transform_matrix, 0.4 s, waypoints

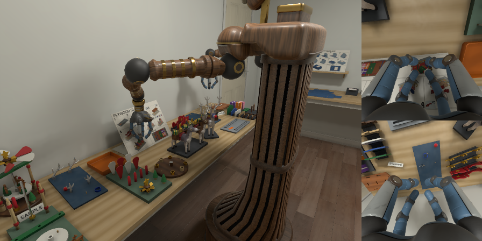R 601 -426 304, -1 1 -100, 83 56 0, 30, tips 0 -24 178, 25 0 179, 0 25 179, -24 0 179. L 628 372 112, -1 0 -100, -65 76 0, 34, tips 0 27 178, 27 0 179, 0 -26 178, -26 0 179. Base. Camera -379 1232 711, 58 -73 -35, -79 -61 -2
right matrix: -0.555 0.832 -0.006 0.601 0.832 0.555 0.008 -0.426 0.010 -0.001 -1.000 0.304; gripper: 0.030; thumb: 0.000 -0.024 0.178; index: 0.025 0.000 0.179; middle: 0.000 0.025 0.179; ring: -0.024 0.000 0.179
left matrix: -0.764 -0.646 -0.008 0.628 -0.646 0.764 -0.001 0.372 0.007 0.005 -1.000 0.112; gripper: 0.034; thumb: 0.000 0.027 0.178; index: 0.027 0.000 0.179; middle: 0.000 -0.026 0.178; ring: -0.026 0.000 0.179
base: 0.000 0.000 0.000

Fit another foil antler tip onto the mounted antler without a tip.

right matrix: -0.558 0.830 0.002 0.601 0.830 0.558 0.000 -0.423 -0.001 0.001 -1.000 0.154
left matrix: -0.764 -0.646 -0.009 0.628 -0.646 0.764 -0.001 0.373 0.008 0.004 -1.000 0.112; index: 0.027 0.000 0.178; middle: 0.000 -0.027 0.179
